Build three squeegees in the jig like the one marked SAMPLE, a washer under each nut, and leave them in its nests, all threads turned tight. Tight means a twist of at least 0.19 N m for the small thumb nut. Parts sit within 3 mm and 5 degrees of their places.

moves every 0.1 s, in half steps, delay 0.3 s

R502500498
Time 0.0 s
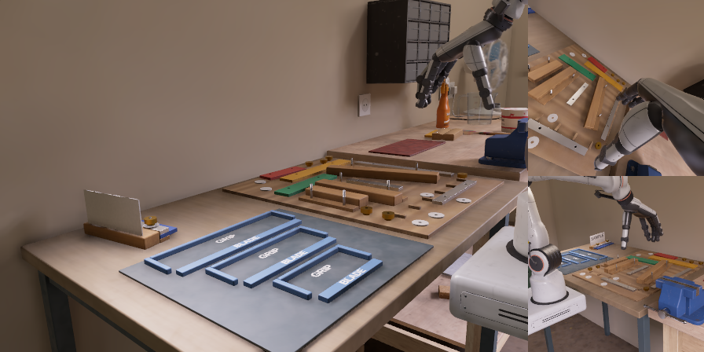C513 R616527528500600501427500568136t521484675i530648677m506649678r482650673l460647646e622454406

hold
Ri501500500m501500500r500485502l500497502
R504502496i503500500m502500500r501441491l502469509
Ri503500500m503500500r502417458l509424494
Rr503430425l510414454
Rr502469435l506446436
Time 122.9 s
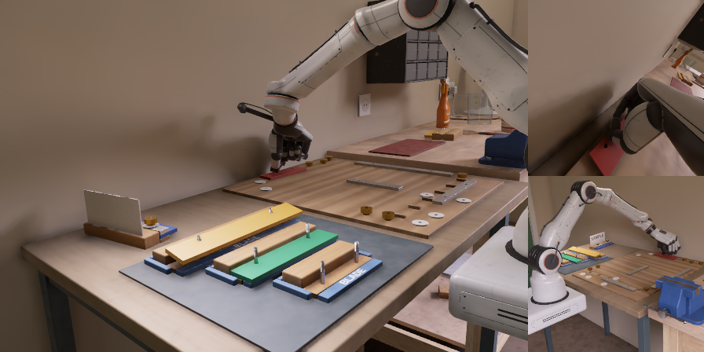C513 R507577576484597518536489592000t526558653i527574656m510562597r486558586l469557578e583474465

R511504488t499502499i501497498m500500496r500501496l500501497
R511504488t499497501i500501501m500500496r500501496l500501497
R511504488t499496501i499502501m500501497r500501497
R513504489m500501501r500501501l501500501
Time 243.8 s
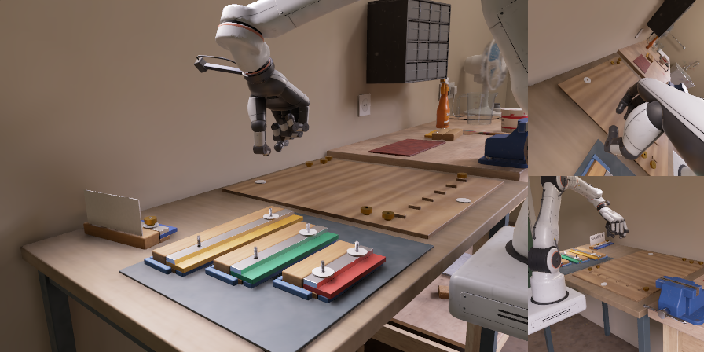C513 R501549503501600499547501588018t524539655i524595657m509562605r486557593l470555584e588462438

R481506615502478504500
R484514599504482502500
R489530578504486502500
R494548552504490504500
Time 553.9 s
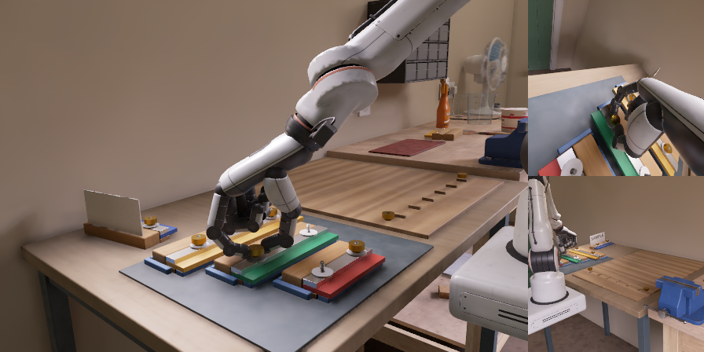C513 R493572411500600500403500522002t513549655i536581657m509563599r486558588l469558579e615453422

Rt509506497i495495497
Rt508507497
Rt504500500i497502500
Rt503497499i499504500
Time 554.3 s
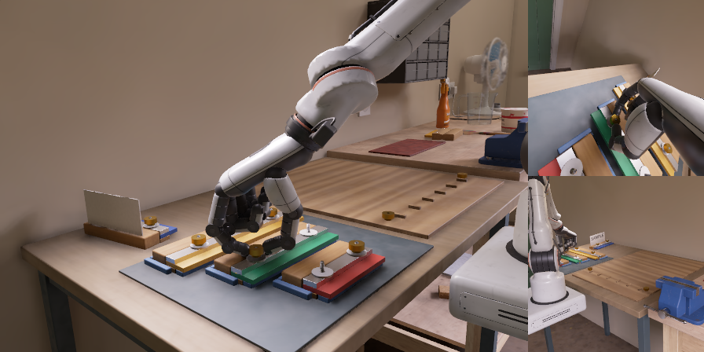C513 R493572411500600500403500522007t520545655i528584656m509563599r486558588l469558579e615453422

Rt502496499i500506500
Rt499497499i502504500
Rt492499500i507501500
Rt487503500i512497500
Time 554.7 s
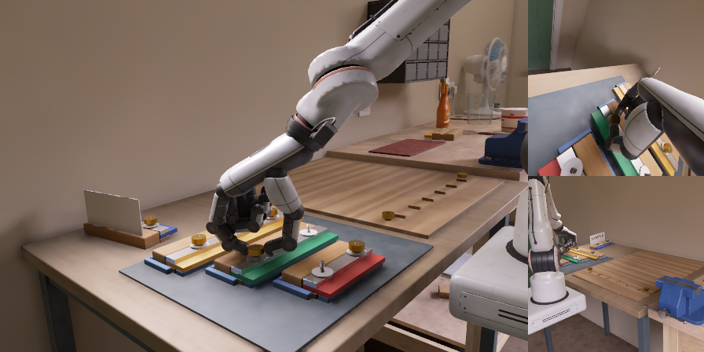C513 R493572411500600500403500522012t524542655i525588656m509563599r486558588l469558579e615453422

Rt487506500i513495500
Rt492507500i508494500
Rt499507500i501493499
Rt504509499i495492498
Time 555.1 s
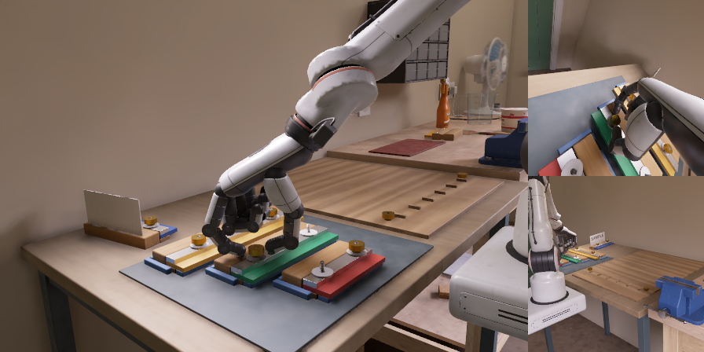C513 R493572411500600500403500522010t512543654i538587656m509563599r486558588l469558579e615453422

Rt506509498i494492497
Rt506505499i496495498
Rt507504499
Rt507503498i496496498
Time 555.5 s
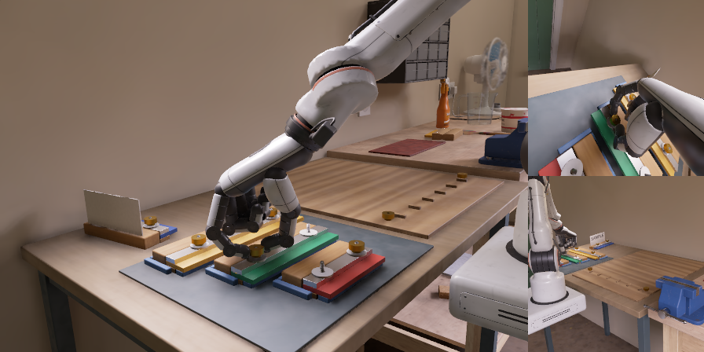C513 R493572411500600500403500522000t511550655i537580656m509563599r486558588l469558579e615453422

Rt508504498i495496498
Rt509504497i494497497
Rt510505497i495496497
Rt510506497i495496497
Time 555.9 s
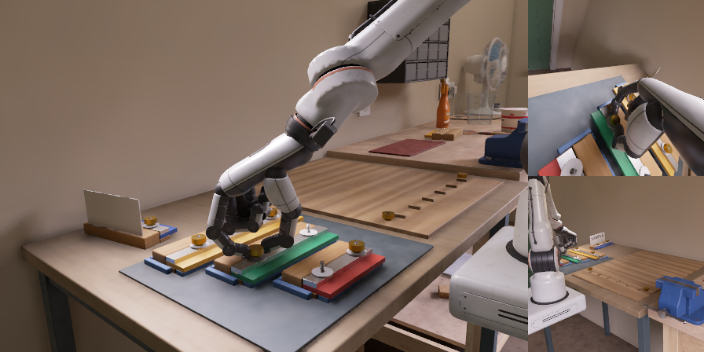C513 R493572411500600500403500522003t514548655i534581657m509563599r486558588l469558579e615453422

Rt509506497i496495497
Ri497495498
Rt503498499i498503500
Rt502496500i500506501
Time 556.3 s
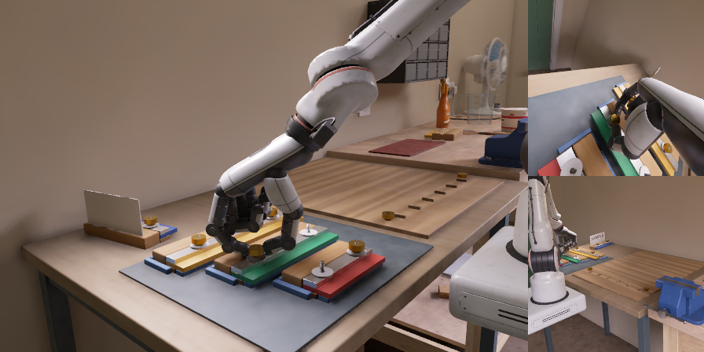C513 R493572411500600500403500522007t521545655i527584656m509563599r486558588l469558579e616453422

Rt501496500i501506500
Rt496498500i505503500
Rt489502500i510499500
Rt486505500i513495500
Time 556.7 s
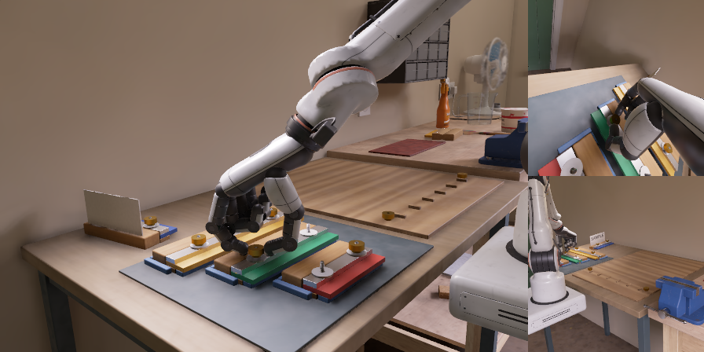C513 R493572411500600500403500522014t524541655i526589657m509563599r486558588l469558579e615453422

Rt489506500i510494500
Rt496507499i504493499
Rt502508499i497492498
Rt506509498i495491497
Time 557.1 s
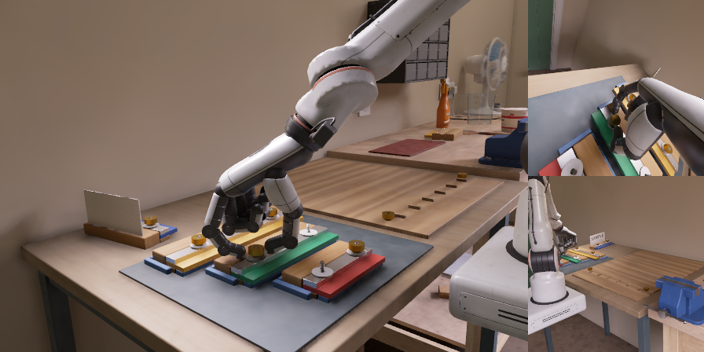C513 R493572411500600500403500522008t510545655i540585657m509563599r486558588l469558579e615453422

Rt506506499i495494498
Rt506505499
Rt507504499i496496498
Rt508504498i495496497
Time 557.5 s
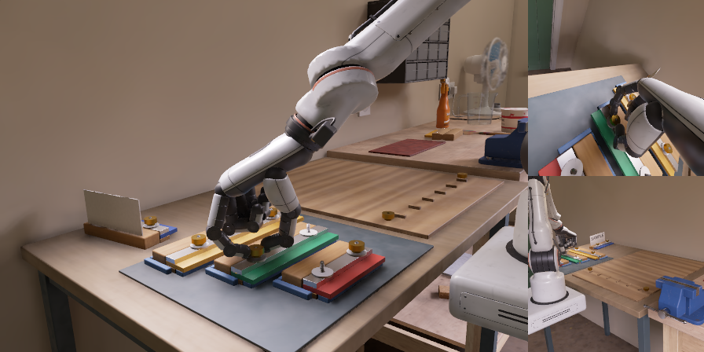C513 R493572411500600500403500522000t511550655i538580656m509563599r486558588l469558579e615453422

Rt509504497i494497497
Rt510504497i494497497
Rt510505497i495496497
Rt510506497i496495497
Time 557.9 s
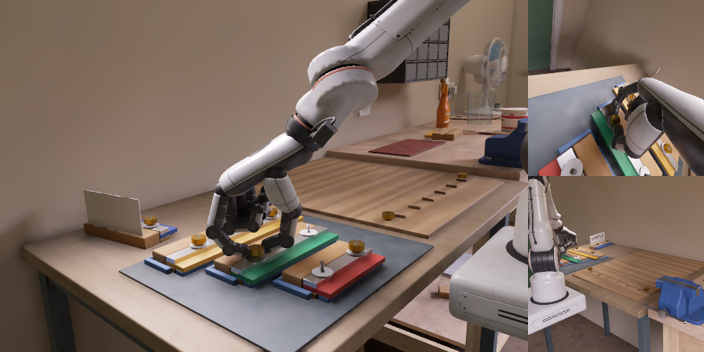C513 R493572411500600500403500522004t514547655i533582657m509563599r486558588l469558579e615453422

Ri497495498
Rt504499500i498502500
Rt502497500i499505500
Rt501496500i500506500
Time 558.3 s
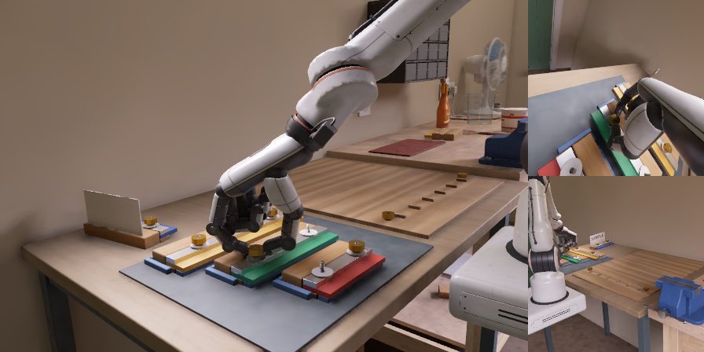C513 R493572411501600500403500522007t523545655i526584656m509563599r486558588l469558579e615453422

Rt498497500i503504501
Rt492500500i508500501
Rt487504500i512496500
Rt487506500i512494500
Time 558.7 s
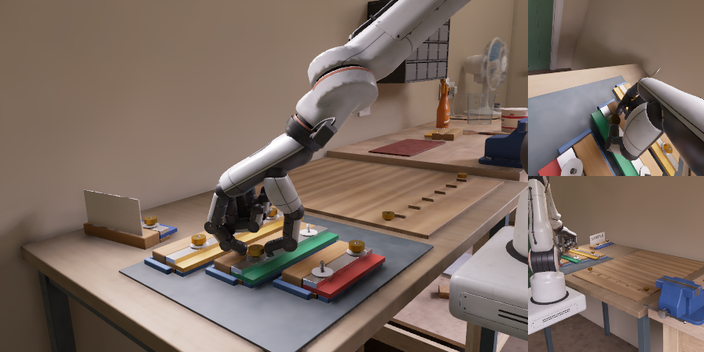C513 R493572411500600500403500522014t523541655i526590656m509563599r486558588l469558579e615453422

Rt493506499i506494499
Rt500507499i500493499
Rt505509498i495492497
Rt506509498i495492497
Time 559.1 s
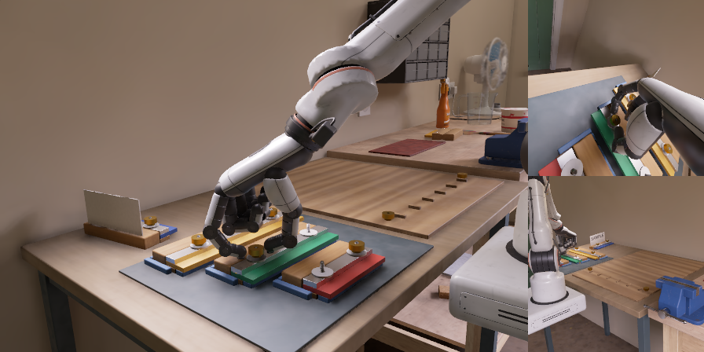C513 R493572411500600500403500522006t509546655i540584657m509563599r486558588l469558579e615453422

Rt506506499i496495498
Rt507504499
Rt508504498i496496497
Rt509504498i495496497
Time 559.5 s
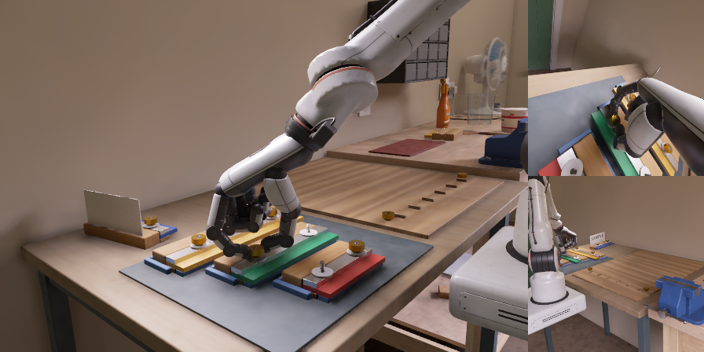C513 R493572411500600500403500522000t511550655i537580656m509563599r486558588l469558579e615453422

Rt510504497i494496497
Rt510505497i494496497
Rt510506497i495495497
Rt509507497i496495497
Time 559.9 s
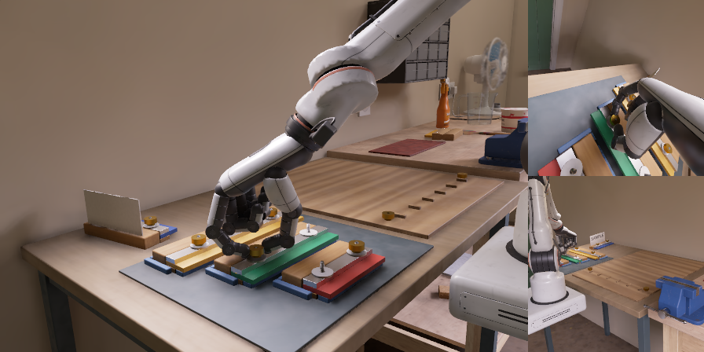C513 R493572411500600500403500522005t516547655i533583657m509563599r486558588l469558579e615453422

hold
Rt503497500i498503500
Rt502495500i500506500
Rt500496500
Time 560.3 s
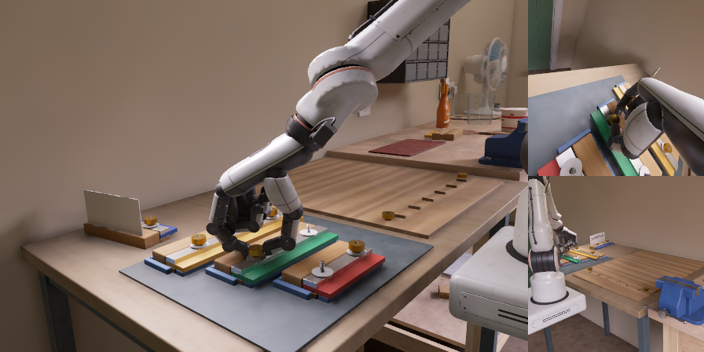C513 R493572411500600500403500522007t523545655i526584656m509563599r486558588l469558579e615453422

Rt494498500i506502501
Rt488502500i511498500
Rt486505500i513495500
Rt491507500i509494500
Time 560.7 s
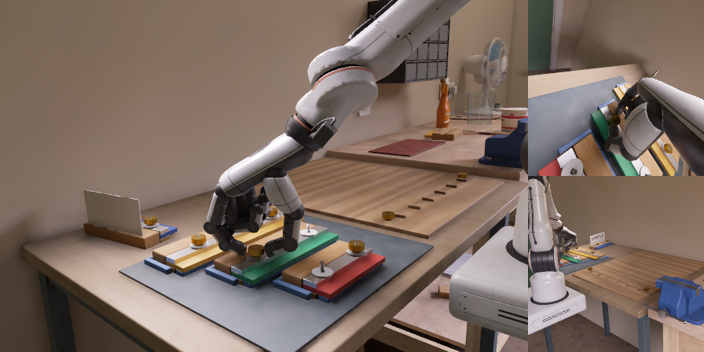C513 R493572411500600500403500522015t522540655i527590657m509563599r486558588l469558579e615453422

Rt497507499i502493499
Rt504509499i497492498
Rt506509498i495491497
Rt507506499i496494498
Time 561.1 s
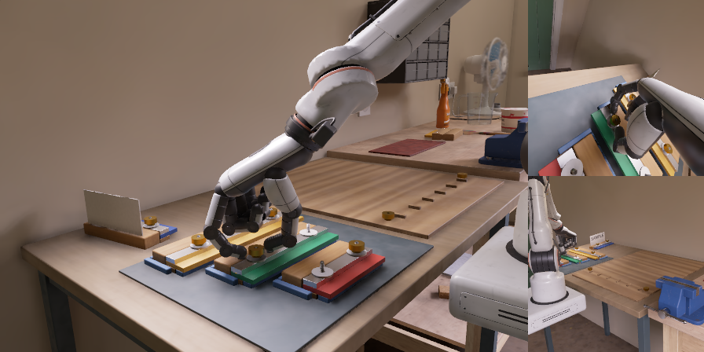C513 R493572411500600500403500522005t509547655i540583657m509563599r486558588l469558579e615453422

hold
Rt507504498i495496497
Rt508504497i494496497
Rt510504497i494496497
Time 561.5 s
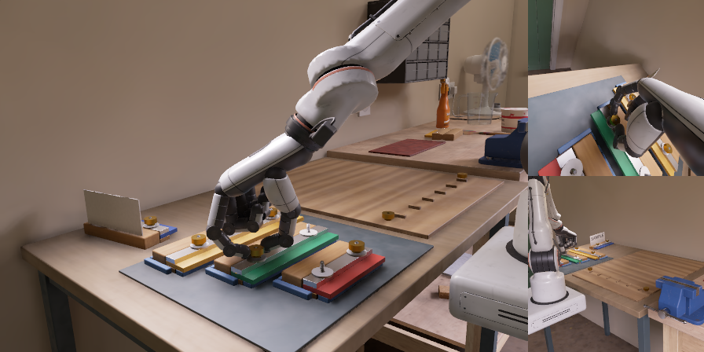C513 R493572411500600500403500522001t511550655i538580657m509563599r486558588l469558579e615453422

Rt510504497i494496497
Rt510505497i495495497
Rt509506497i496495497
Rt508507497i498495497
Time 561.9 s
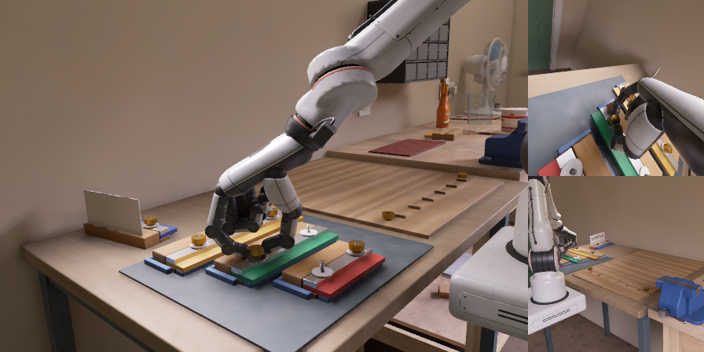C513 R493572411500600500403500522006t517546655i531583657m509563599r486558588l469558579e615453422

Rt503499500i498502500
Rt502496500i499505500
Rt501495500i500505501
Rt497497499i504503500
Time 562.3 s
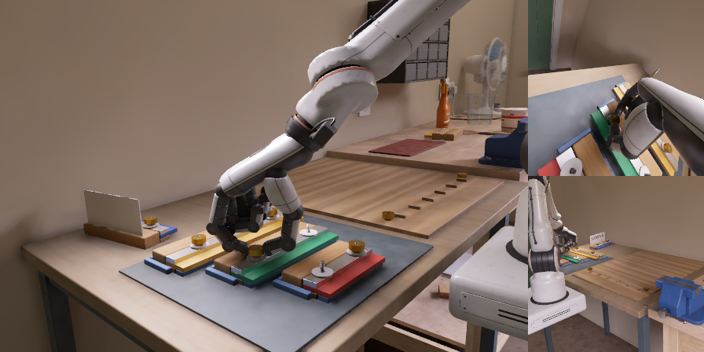C513 R493572411500600500403500522008t524544655i526585656m509563599r486558588l469558579e615453422

Rt490501500i509500500
Rt486504500i513496500
Rt487506500i511495500
Rt494507499i505494499
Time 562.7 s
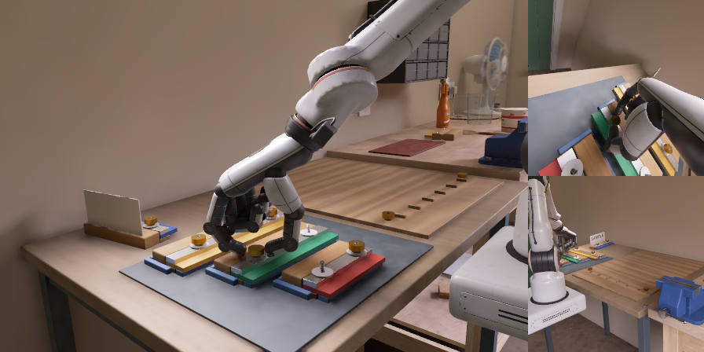C513 R493572411500600500403500522014t520540655i530589657m509563599r486558588l469558579e615453422

Rt501508499i498492498
Rt506509499i495491498
Rt507506499i495493498
hold
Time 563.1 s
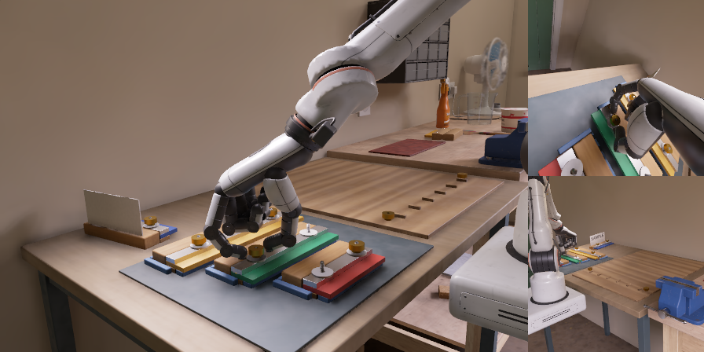C513 R493572411500600500403500522003t509549654i540582656m509563599r486558588l469558579e615453422

Rt507504498i496495497
Rt508504498i496496497
Rt509504498i494496497
Rt510504498i494496497
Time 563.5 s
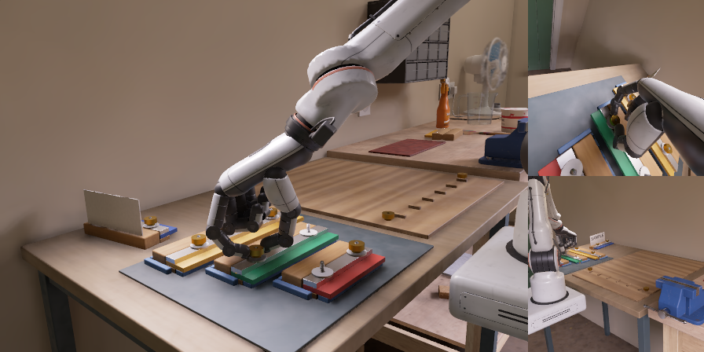C513 R492572411500600500403500522001t512549655i537581657m509563599r486558588l469558579e615453422

Rt509505497i494496497
Rt509506497i495495497
Rt508507497
Rt504499500i497501500
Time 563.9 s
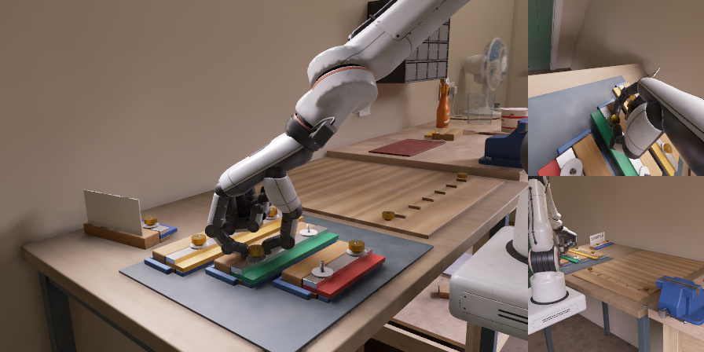C513 R493572411501600500403500522006t518546655i531583657m509563599r486558588l469558579e615453422

Rt502497500i499504500
Rt501495500i499506500
Rt498497499i502504500
Rt493499499i507501500
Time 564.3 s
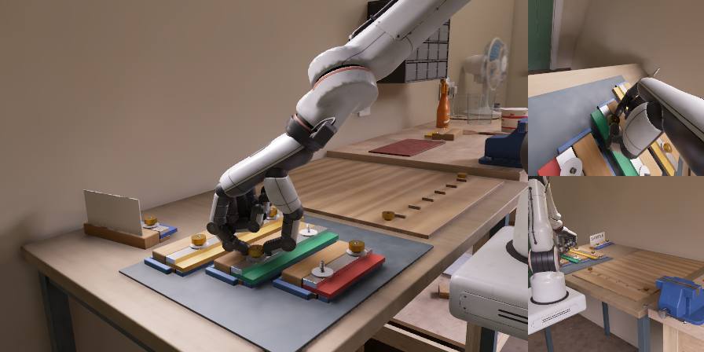C513 R493572411500600500403500522010t524543655i525586656m509563599r486558588l469558579e616453422

Rt487503500i512497500
Rt487505500i513495500
Rt492506500i508494500
Rt499507499i501493499
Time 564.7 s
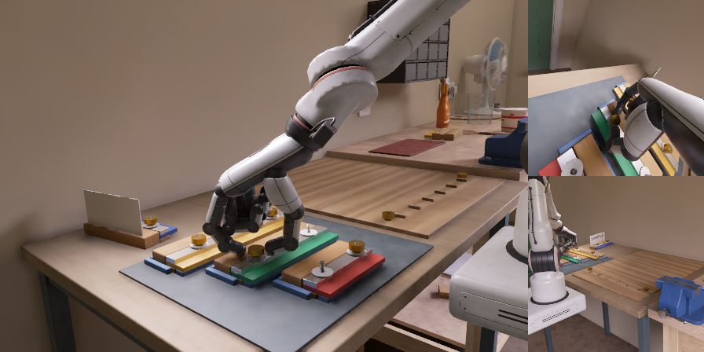C513 R493572411500600500403500522013t517541654i533589657m509563599r486558588l469558579e615453422

Rt504509499i496491498
Rt506509498i495491497
Rt506505499i496495498
Rt507504499i496496498
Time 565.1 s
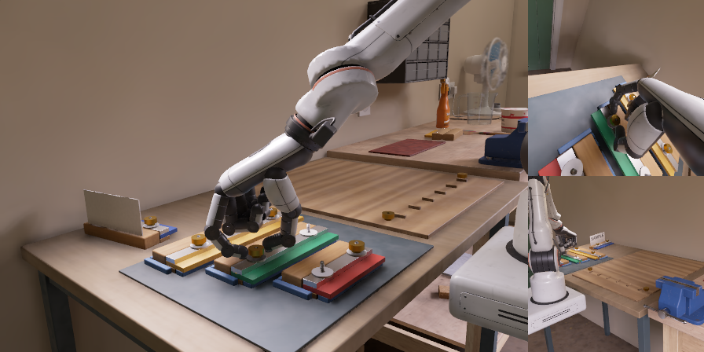C513 R493572411500600500403500522001t510549654i539580656m509563599r486558588l469558579e615453422

Ri495496498
Rt508504498i495496497
Rt509504498i494496497
Rt509504497i494496497
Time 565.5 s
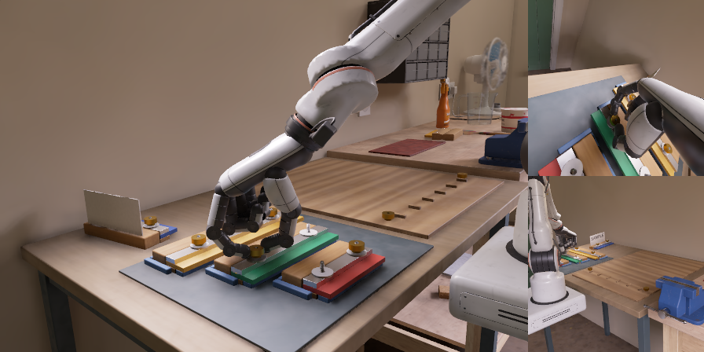C513 R493572411500600500403500522002t513549655i536581657m509563599r486558588l469558579e615453422

Rt510505497i495496497
Ri496495497
Rt507507497
Rt503498500i498503500
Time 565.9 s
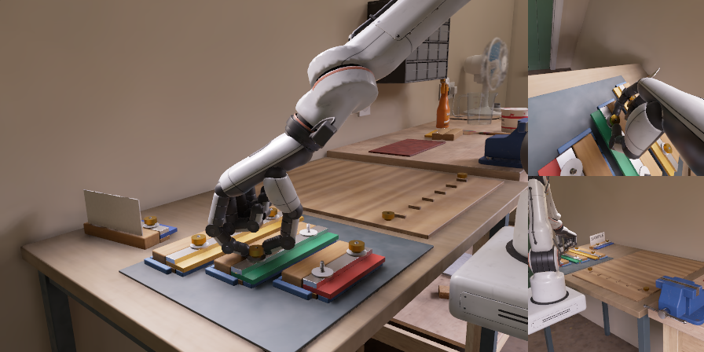C513 R493572411501600500403500522007t520545655i529583657m509563599r486558588l469558579e615453422

Rt502496500i500506500
Rt500496500
Rt495498500i505503500
Rt489501500i510499500
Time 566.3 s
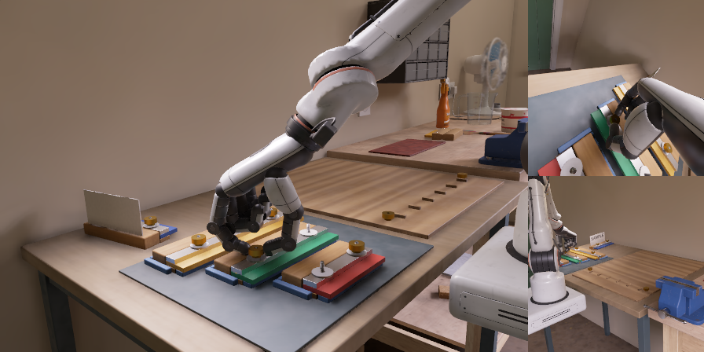C513 R493572411500600500403500522011t524543655i525586656m509563599r486558588l469558579e616453422

Rt486505500i513495500
Rt489506500i510494500
Rt496507499i504494499
Rt503508499i498493499
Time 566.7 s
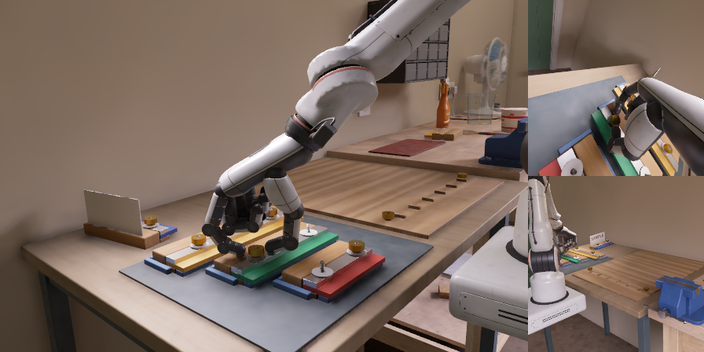C513 R493572411500600500403500522012t514542655i536588657m509563599r486558588l469558579e615453422

Rt506509498i495491497
Rt506506499i495493498
Rt506504499i496495498
Rt507504499i496496498
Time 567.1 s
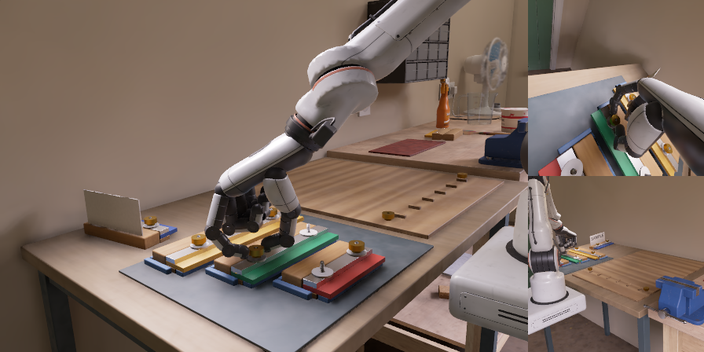C513 R493572411500600500403500522000t511550654i538580656m509563599r486558588l469558579e615453422

Rt508504498i495496497
Rt508504497i494497497
Rt509504497i494497497
Rt510505497i495496497
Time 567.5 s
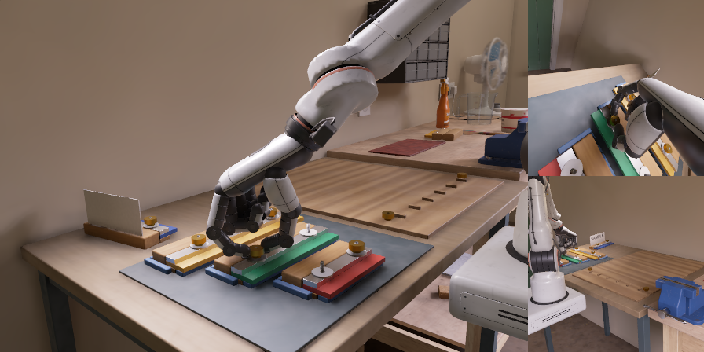C513 R493572411500600500403500522002t513549655i535581657m509563599r486558588l469558579e615453422

Rt509506497i495495497
Rt508507497
Rt504499500i498502500
Rt502497500i499505501
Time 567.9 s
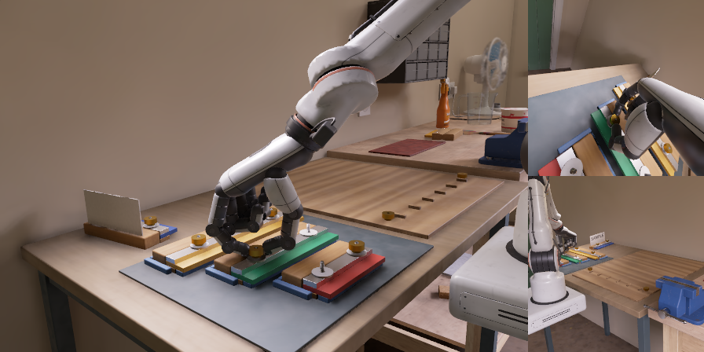C513 R493572411500600500403500522007t521545655i528584656m509563599r486558588l469558579e615453422

Rt501496500i500506501
Rt498497500i503504500
Rt492500500i509500500
Rt487504500i512496500
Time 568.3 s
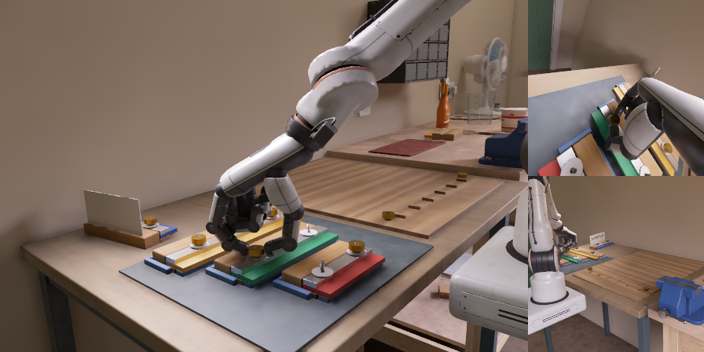C513 R493572411500600500403500522013t524542655i525588657m509563599r486558588l469558579e615453422

Rt487506500i512494500
Rt493506499i506494499
Rt500507499i500493498
Rt505509498i495492497
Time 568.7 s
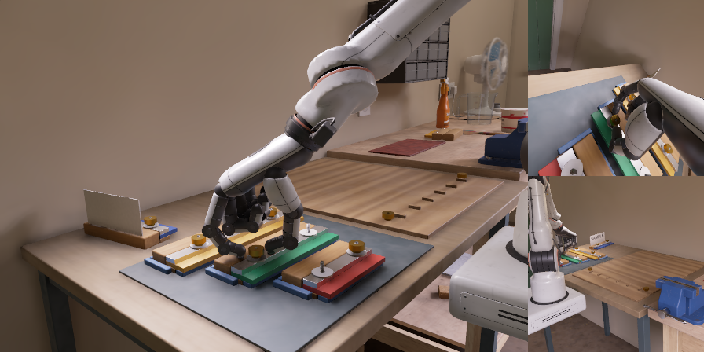C513 R493572411500600500403500522009t511544655i538586657m509563599r486558588l469558579e615453422

Rt506509499i495492498
Rt506505499i496495499
Rt506504498i496496498
Rt508504498i496496497
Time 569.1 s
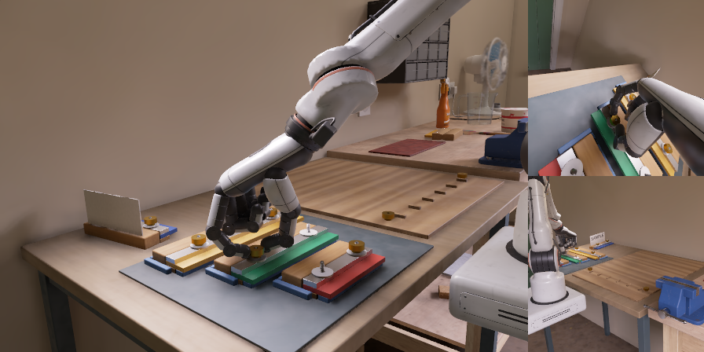C513 R493572411500600500403500522000t511550655i538580656m509563599r486558588l469558579e615453422

Rt508504498i495497497
Rt509504497i494497497
Rt510505497i494496497
Rt510506497i495496497
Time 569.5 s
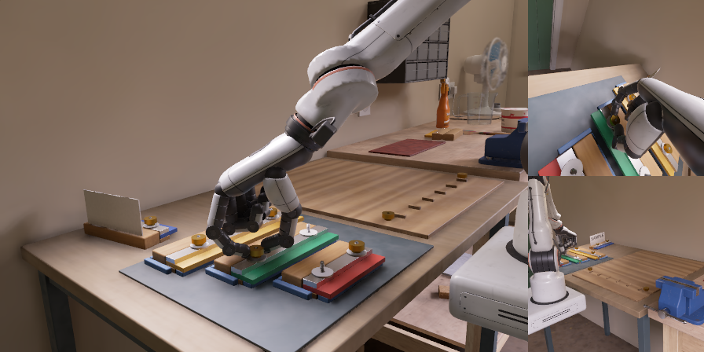C513 R493572411500600500403500522003t514548655i534581656m509563599r486558588l469558579e615453422

Rt509507497i497495498
hold
Rt503498500i499503501
Rt501495500i499506500
